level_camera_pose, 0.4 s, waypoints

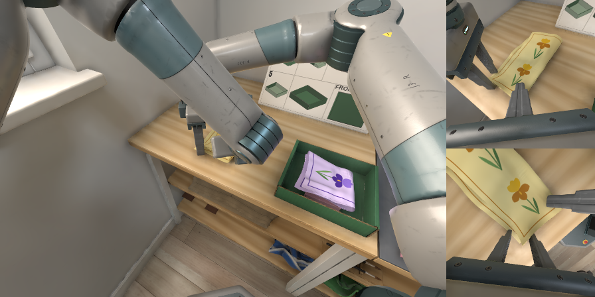R -75 432 444, 0 100 -2, 12 -2 -99, 46. L 22 404 403, -12 74 66, 98 0 19, 0. Base. Head -10 45. Camera 446, 0 71 71, 100 0 0
R481608361500600498512498401046 L506601351488574566598500519000 B500500500 E500500

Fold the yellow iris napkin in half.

L507605350488575566598499519000
